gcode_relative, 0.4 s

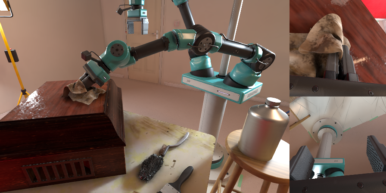R 617 -177 430, 0 0 -100, 18 -98 0, 94. L 985 -19 257, 80 -17 -57, 6 -93 35, 4. Camera 1115 573 471, -53 -73 -43, -81 59 -1

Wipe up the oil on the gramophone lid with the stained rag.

T2 G91 G1 X-3.5 Y5.5 Z-4.0 A0.0 B0.0 C0.0 S6.3
